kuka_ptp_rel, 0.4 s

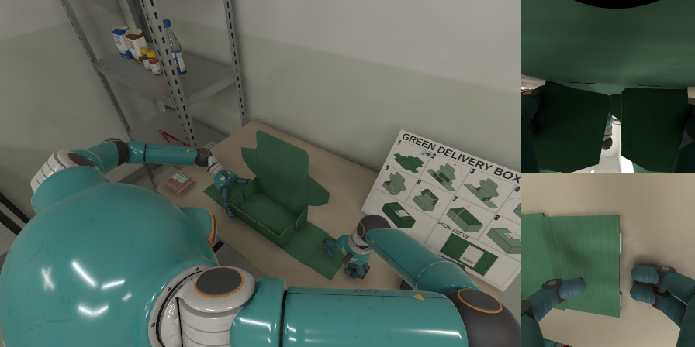R joints 76 78 -91 108 -86 48 -47, 414 -273 791, 2 26 -97, -3 -96 -26, 46, tips 0 -32 130, 12 31 131, -12 30 131. L joints 45 57 -56 90 -45 48 -3, 423 101 807, -4 -90 -44, 100 -4 0, 126, tips 0 91 136, 12 -71 145, -12 -83 141. Torso joints 469. Base. Camera -14 -390 1573, 53 49 -70, 63 -78 -7

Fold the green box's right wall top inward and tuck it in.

R: PTP_REL {A1 -0.04, A2 -2.30, A3 -0.15, A4 -0.13, A5 -2.06, A6 -0.33, A7 2.94}
R: GRIP(45.8)
L: PTP_REL {A1 0.06, A2 0.02, A3 0.00, A4 0.03, A5 -0.01, A6 -0.02, A7 0.05}
